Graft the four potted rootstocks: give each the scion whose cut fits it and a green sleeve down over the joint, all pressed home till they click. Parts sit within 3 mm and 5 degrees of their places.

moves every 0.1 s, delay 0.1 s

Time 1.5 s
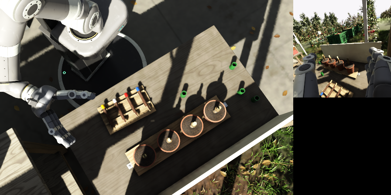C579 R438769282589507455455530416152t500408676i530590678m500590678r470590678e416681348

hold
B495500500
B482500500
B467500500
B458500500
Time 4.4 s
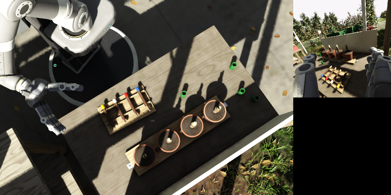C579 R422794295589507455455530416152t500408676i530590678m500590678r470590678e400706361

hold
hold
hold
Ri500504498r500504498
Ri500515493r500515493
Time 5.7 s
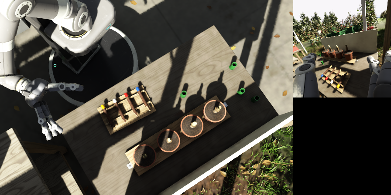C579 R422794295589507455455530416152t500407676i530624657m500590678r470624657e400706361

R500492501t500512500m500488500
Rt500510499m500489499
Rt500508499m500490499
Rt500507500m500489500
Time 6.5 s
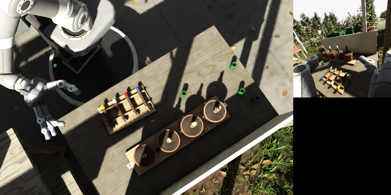C579 R421791295589507455455530416110t500428676i530624657m500562678r470624657e401704364

R501500500498499502500t500508499m500488500
R501500499497499502500t500509500m500488500
R501500499496498503500t500509500m500488500
R501500499496498504500t500510500m500488500
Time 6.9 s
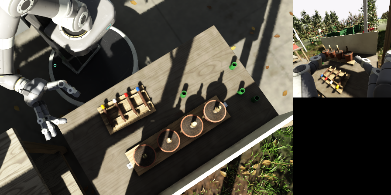C579 R422791295590508456456525414087t500437676i530624657m500547678r470624657e401704364

R502500500495497505500t500510500m500488500
R502500500494497506500t500510500m500488500
R502500499493496506500t500510500m500489500
R502501499492496507500t500511500m500495500
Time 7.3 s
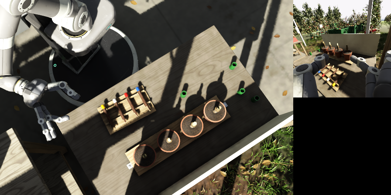C579 R423791295590511459457516411065t500446676i530624657m500535678r470624657e402704365

R502501499491495507500t500512500m500496500
R503500499490494508500t500512500
R503501498490494509500t500512500
R503501498489494510500t500502499m500497499
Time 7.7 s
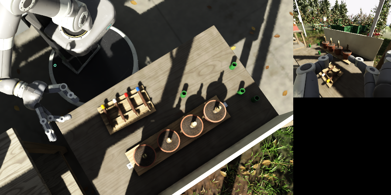C579 R424792294592517465465497406044t500461676i530624657m500528678r470624657e403704365

R502501498487493510500t500511497i500497502m500482494r500497502
R502502498486492511500t500506500i500500499m500500501r500500499
R502502498486491512500t500504500i500501499m500504501r500501499
R502502498485490513500t500502501m500509503e508499501
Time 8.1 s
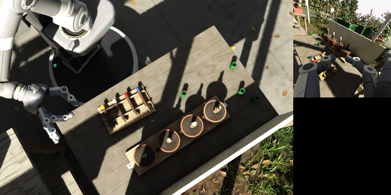C579 R425792293592524470476476406027t500468675i530622659m500518675r470622659e404703366

R502502497483488514500
R502503496482486516500
R500504497482486517500
R499505497483486517500
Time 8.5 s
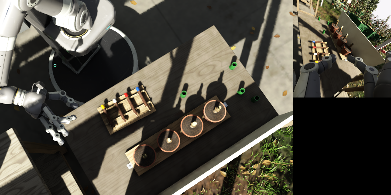C579 R425794292589540480506447415033t500470676i530625657m500527678r470625657e407703367

R499506497486487516500e509498505
R498506498489489515500e510498505
R497506498491491513500e508497507
R495505499493493512500e506498507
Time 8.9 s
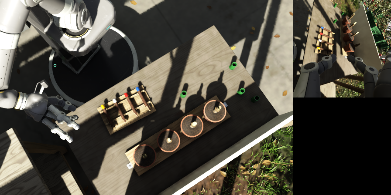C579 R424797291581557487535436432033t500470676i530625657m500527678r470625657e410702370

R495505499495494512500e506498508
R495505499496494512500e506498508
R494505498496495512500e506498508
R493504497496496512500e505497509
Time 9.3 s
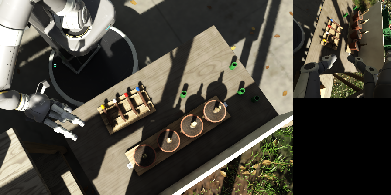C579 R422800291570570489552439441033t500470676i530625657m500527678r470625657e413701373

R493503497495496511500e504497509
R492503496495496511500e504498510
R491502495495497511500e503499510
R491500494495497511500e502498511
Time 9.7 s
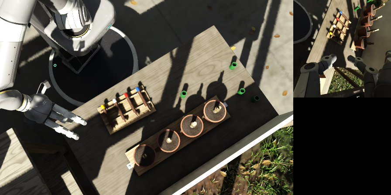C579 R418802289560579488564444448033t500470676i530625657m500527678r470625657e415700376

R490499493494496512500e502498510
R490498492494496512500
R491497491493496511500
R490496489493497510500
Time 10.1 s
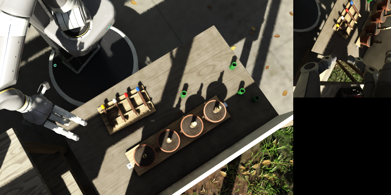C579 R413801285544588483577453458033t500470676i530625657m500527678r470625657e416699380

R489494488493497510500
R490493487492497511500
R491493487492496510500
R492492487492496509500
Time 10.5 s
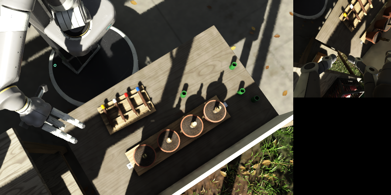C579 R409799281533592476585461466033t500470676i530625657m500527678r470625657e415699384

R493493486492496509500e494500508
R494495487492496509500e493500507
R495495485492494510500e493500505
R497497484492493511500e494500503
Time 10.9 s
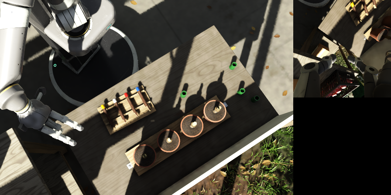C579 R405796275522592467592469476033t500470676i530625657m500527678r470625657e414699387

R499499486494493510500e496500501
R502502490496494508500
R504504492496493508500
R505505493497492508500
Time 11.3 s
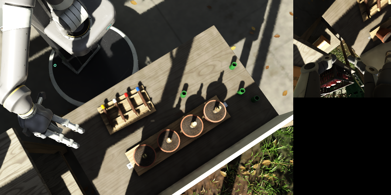C579 R405796269514592462597480486033t500470676i530625657m500527678r470625657e413699387

R506505494498492508500
R507506494498492508500e500500498
R508506495498492508500
R509506494497490509500
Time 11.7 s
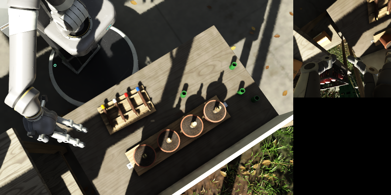C579 R407798267508592461600491498033t500470676i530625657m500527678r470625657e415699385

R509505494497491508500
R508504495498492508500
R509503495498491508500
R510502494497491508500
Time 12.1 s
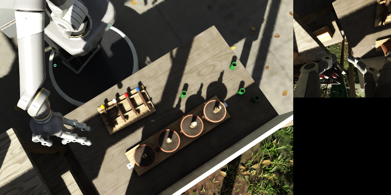C579 R411801264501591458599506514033t500470676i530625657m500527678r470625657e417699384

R511501495497491507500
R511500495497491507500
R510500494496491508500e507500500
R509500494496491509500e510500501
